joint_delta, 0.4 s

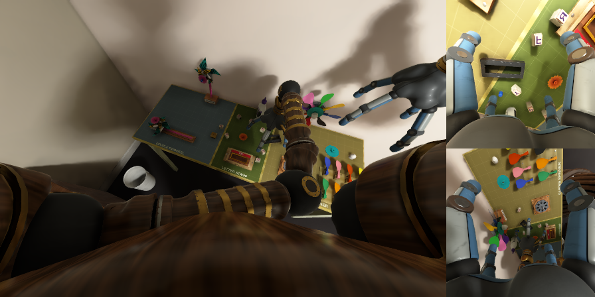R joints 106 95 -73 132 105 -99 -67, 377 -530 359, 0 1 -100, -8 100 1, 195, tips 0 -110 179, 110 0 179, 0 110 179, -110 0 179. L joints -87 73 93 76 -78 -92 -24, 505 -266 47, -14 9 -99, -82 54 17, 195, tips 0 110 179, 110 0 179, 0 -110 179, -110 0 179. Torso joints 272. Camera 95 -9 763, 43 -2 -90, -5 -100 0

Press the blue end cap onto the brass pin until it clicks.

Ri500500500m500500500r500500500 L503509489505499496511482t500487500i488500500m500512500r513500500
